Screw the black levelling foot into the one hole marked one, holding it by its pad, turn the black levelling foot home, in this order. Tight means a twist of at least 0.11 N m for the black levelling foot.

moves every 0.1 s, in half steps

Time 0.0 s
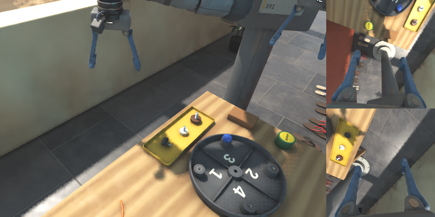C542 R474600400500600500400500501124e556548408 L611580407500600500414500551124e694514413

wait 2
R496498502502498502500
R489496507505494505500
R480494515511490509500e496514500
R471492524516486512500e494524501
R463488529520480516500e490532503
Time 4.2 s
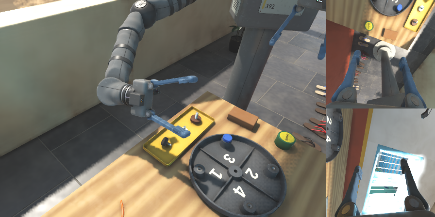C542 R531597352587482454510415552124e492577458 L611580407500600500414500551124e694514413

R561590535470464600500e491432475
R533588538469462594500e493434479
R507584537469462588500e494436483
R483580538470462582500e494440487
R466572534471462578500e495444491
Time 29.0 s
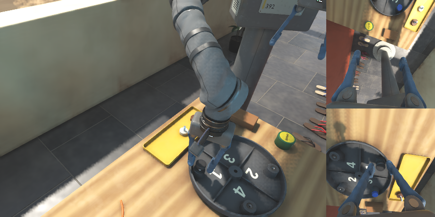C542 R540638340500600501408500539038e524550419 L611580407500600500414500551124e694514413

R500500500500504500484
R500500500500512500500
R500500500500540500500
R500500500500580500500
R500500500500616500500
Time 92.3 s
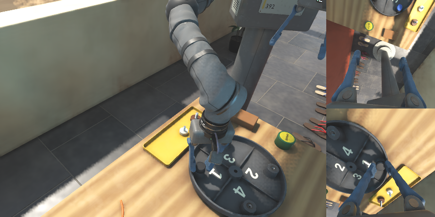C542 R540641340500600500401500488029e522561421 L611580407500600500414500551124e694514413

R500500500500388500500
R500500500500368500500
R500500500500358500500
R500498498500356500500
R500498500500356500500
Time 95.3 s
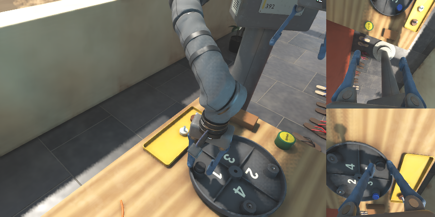C542 R540641341500600500408500539039e524551419 L611580407500600500414500551124e694514413

hold
hold
hold
R500500500500508500483
R500500500500522500500
R500500500500560500500
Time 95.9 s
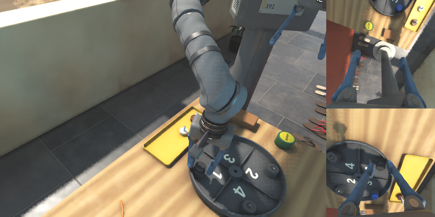C542 R541641340500600500409500540034e524551419 L611580407500600500414500551124e694514413

R500500500500600500500
R500500500500630500500
R500500500500644500500
R500500500500646500500
R500500500500648500500
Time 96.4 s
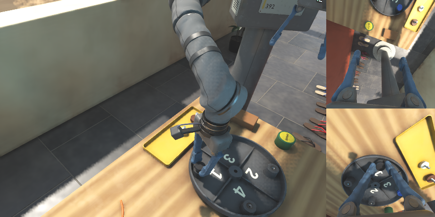C542 R541641340500600500468500595028e524552419 L611580407500600500414500551124e694514413

R500500500500648500500
R500500500500648500500
R500500500500648500500
R500500502500648500500
R500500502500648500500
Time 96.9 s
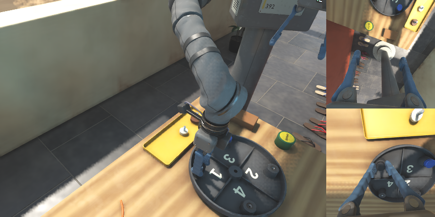C542 R541641340500600500565500576028e524554419 L611580407500600500414500551124e694514413

R500500502500648500500
R500500502500650500500
R500500502500650500500
R500500502500648500500
R500500502500648500500
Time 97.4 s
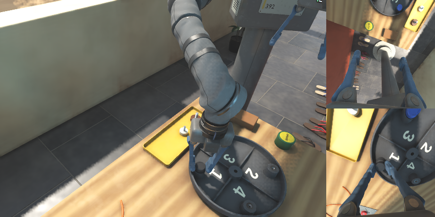C542 R540641340500600500598500481028e523555419 L611580407500600500414500551124e694514413

R500500502500648500500
R500500502500648500500
R502500502500648500500
R502500502500648500500
R502500502500648500500
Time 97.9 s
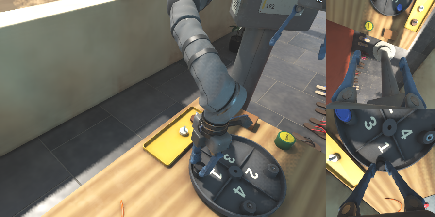C542 R540641340500600500534500406028e523557420 L611580407500600500414500551124e694514413

R502500502500648500500
R502500502500648500500
R502500502500648500500
R502500500500648500500
R502500500500648500500
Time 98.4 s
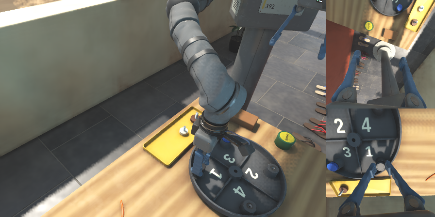C542 R540641340500600500436500423028e523559420 L611580407500600500414500551124e694514413

R502500500500648500500
R502500500500640500500
R502500500500602500500
R500500500500558500500
hold
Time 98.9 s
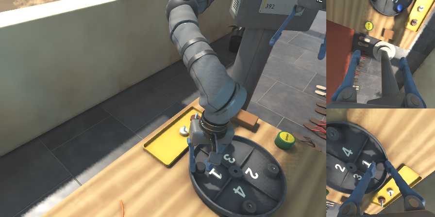C542 R540641341500600500400500498028e523561421 L611580407500600500414500551124e694514413

hold
hold
hold
R500500500500498500511
R500500500500492500500
R500500500500476500500
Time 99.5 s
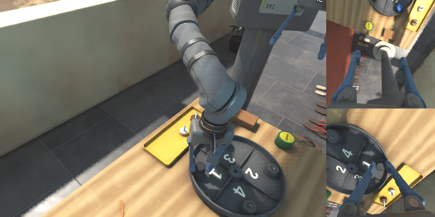C542 R540641340500600500400500497037e523561421 L611580407500600500414500551124e694514413

R500500500500452500500
R500500500500418500500
R500500500500388500500
R500500500500366500500
R502500500500358500500
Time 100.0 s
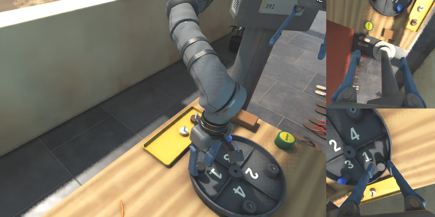C542 R540641341500600500423500436039e523560420 L611580407500600500414500551124e694514413

R500498500500356500500
R500498500500356500500
R500500500500356500500
R500500500500356500500
R500500498500356500500
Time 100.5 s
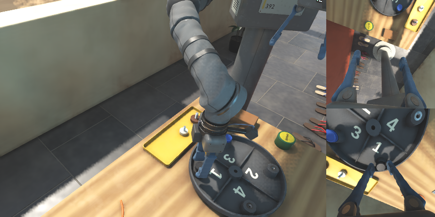C542 R540641340500600500513500401039e523558420 L611580407500600500414500551124e694514413

R500500500500356500500
R500500500500354500500
R500500500500354500500
R500500500500356500500
R500500500500356500500
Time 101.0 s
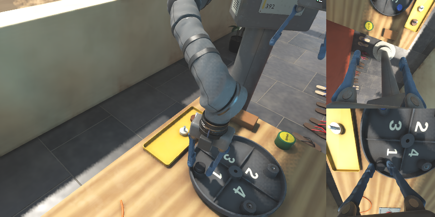C542 R541641340500600500591500459039e523556420 L611580407500600500414500551124e694514413

R500500500500356500500
R500500500500356500500
R500500500500356500500
R500500500502356500500
R500500500502354500500
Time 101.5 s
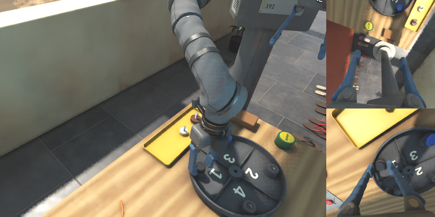C542 R541641340499600500583500556039e523554419 L611580407500600500414500551124e694514413

R500500500502354500500
R500500500500356498500
R498500500500356498500
R500500500500356498500
R500500500500356500500
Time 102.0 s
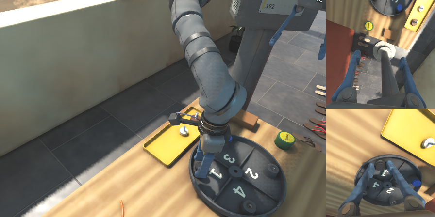C542 R540641340500600500496500600039e524553419 L611580407500600500414500551124e694514413

R500500500500356500500
R500500500500356500500
R500500500500354500500
R500500500500362500500
R500500500500400500500
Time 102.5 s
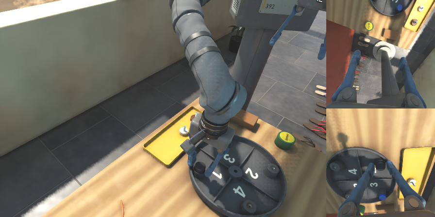C542 R540641340500600500414500551039e524552419 L611580407500600500414500551124e694514413

R500500500500444500500
hold
hold
hold
hold
R500500500500508500483
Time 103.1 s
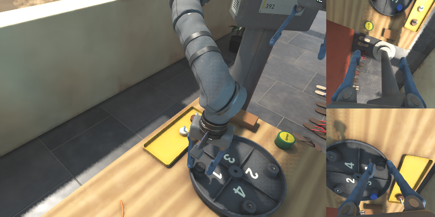C542 R540641340500600500407500537039e524552419 L611580407500600500414500551124e694514413

R500500500500522500500
R500500500500560500500
R500500500500600500500
R500500500500630500500
R500500500500644500500
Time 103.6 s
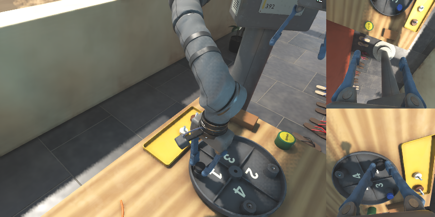C542 R541641340500600500440500580028e524552419 L611580407500600500414500551124e694514413

R500500500500648500500
R500500500500648500500
R500500500500648500500
R500500500500648500500
R500500500500648500500
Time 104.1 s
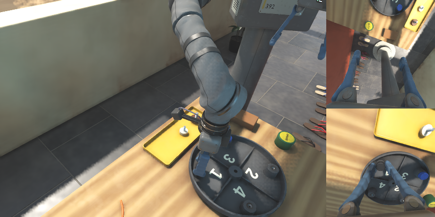C542 R541641340500600500539500592028e524553419 L611580407500600500414500551124e694514413

R500500502500648500500
R500500502500648500500
R500500502500648500500
R500500502500650500500
R500500502500650500500
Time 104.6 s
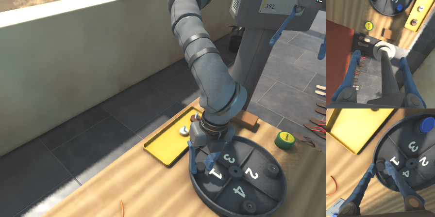C542 R540641340500600500599500513028e523555419 L611580407500600500414500551124e694514413

R500500502500648500500
R500500502500648500500
R500500502500648500500
R500500502500648500500
R502500502500648500500
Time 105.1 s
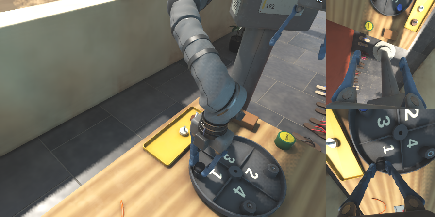C542 R540641340500600500561500421028e523556420 L611580407500600500414500551124e694514413

R502500502500648500500
R502500502500648500500
R502500502500648500500
R502500502500648500500e500504500
R502500502500648500500e500504500
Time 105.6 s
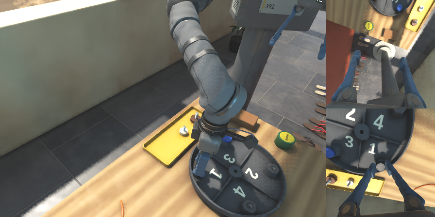C542 R540641340500600500463500407028e523558420 L611580407500600500414500551124e694514413

R502500500500648500500e500504500
R502500500500648500500
R502500500500648500500
R502500500500642500500
R502500500500602500500
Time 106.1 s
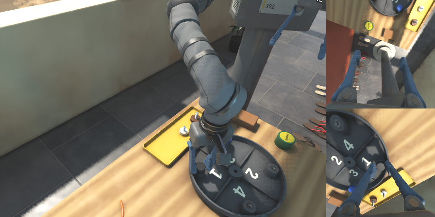C542 R540641340500600501401500484028e523560420 L611580407500600500414500551124e694514413

R500500500500558500500
hold
hold
hold
hold
R500500500500498500511
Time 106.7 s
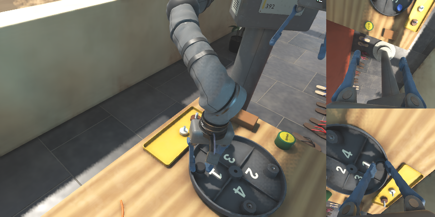C542 R540641340500600501400500500028e523560420 L611580407500600500414500551124e694514413

R500500500500492500500
R500500500500474500500
R500500500500452500500
R500500500500418500500
R500500500500388500500
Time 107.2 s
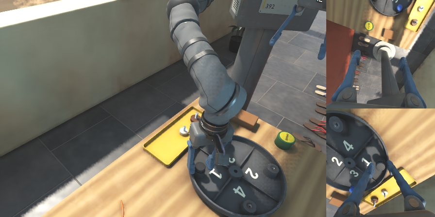C542 R540642341500600501405500470039e523560420 L611580407500600500414500551124e694514413

R502498498500366500500
R500500500500358500500
R500500500500356498500
R500500500500356498500
R500500500500356498500
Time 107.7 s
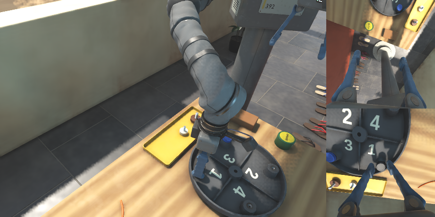C542 R540641340500600500473500404039e523558420 L611580407500600500414500551124e694514413

R500500500500356500500
R500500500500356500500
R500500500500356500500
R500500500500356500500
R500500500500356500500
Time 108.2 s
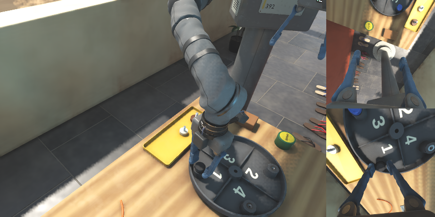C542 R541642340500600501568501426039e524556419 L611580407500600500414500551124e694514413

R500500500500354500500
R500498500500354498500
R500500500500356498500
R500500500500356498500
R498500500500356500500
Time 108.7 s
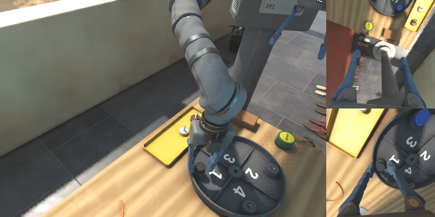C542 R541641340500600500598500519039e524555419 L611580407500600500414500551124e694514413

R500500500500356500500
R500500500500356500500
R500500500500356500500
R500500500500354498500
R500500500500354498500
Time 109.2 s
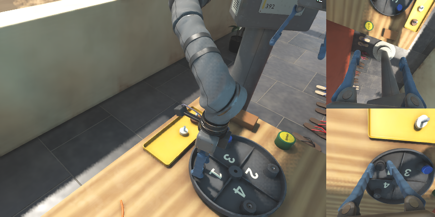C542 R541641340500600500536500593039e524553419 L611580407500600500414500551124e694514413

R500500500500354498500
R500500500500356500500
R500500500500356500500
R500500500500356500500
R500500500500356500500
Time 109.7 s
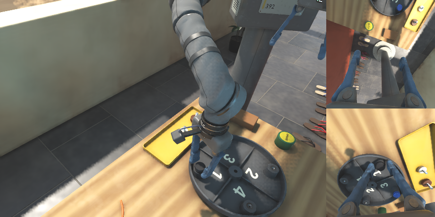C542 R540641340500600500439500580039e524552419 L611580407500600500414500551124e694514413

R500500500500364500500
R502500500500400500500
R500500500500444500500
hold
hold
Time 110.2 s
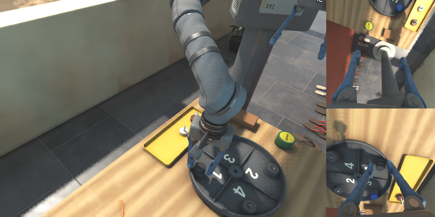C542 R540641341500600500407500537039e524552419 L611580407500600500414500551124e694514413

hold
hold
R500500500500508500483
R500500500500522500500
R500500500500560500500
R500500500500600500500
